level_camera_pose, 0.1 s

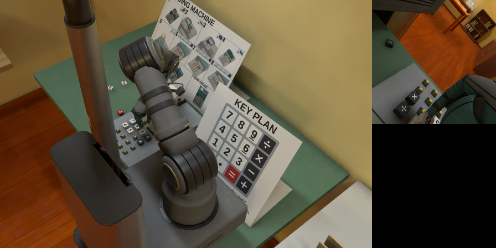R -122 1017 908, 0 100 0, -75 0 -66, 5, tips 13 27 104, 13 53 105, 5 37 53. Base. Camera 1101, 1 75 66, 100 -1 0
R470754477500600500425500434005t500500500i500500500m500500500 B500500500

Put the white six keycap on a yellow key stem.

R462759472500600500422500438000t501509497i502490497m500500501
